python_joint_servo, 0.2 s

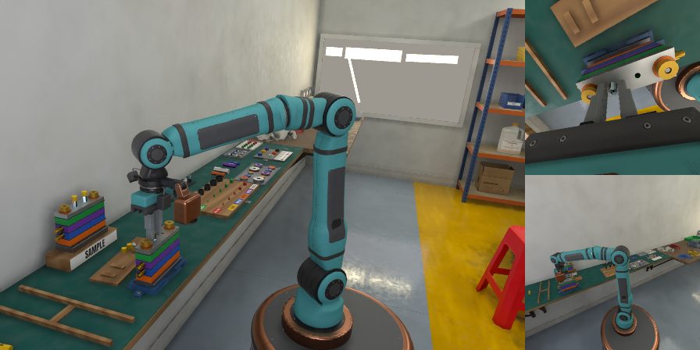R joints -24 0 102 0 78 -125, 600 246 941, 0 0 -100, -51 -86 -1, 18. Base. Camera 435 1218 1442, -11 -94 -32, -99 9 6
arm.servo_j([-0.427, -0.004, 1.780, 0.002, 1.358, -2.178])
arm.gripper.move(0.018)
base.move(0.000, 0.000, 0.000)

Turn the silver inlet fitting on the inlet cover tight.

arm.servo_j([-0.429, 0.001, 1.776, -0.003, 1.366, -2.419])
arm.gripper.move(0.000)
